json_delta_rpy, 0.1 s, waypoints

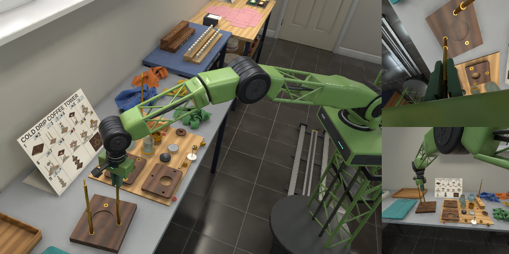R 1108 353 253, 0 0 -100, 87 -49 0, 9. Base. Camera 999 1159 1189, -12 -77 -63, -99 7 10

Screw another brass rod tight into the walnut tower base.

{"arm": {"position": {"x": -0.1, "y": 0.5, "z": 1.1}, "rotation": {"roll": 0.4, "pitch": 0.2, "yaw": -26.8}, "grip": 0.00}, "base": {"forward": -0.2, "left": -0.3, "turn_left": 0.0}}
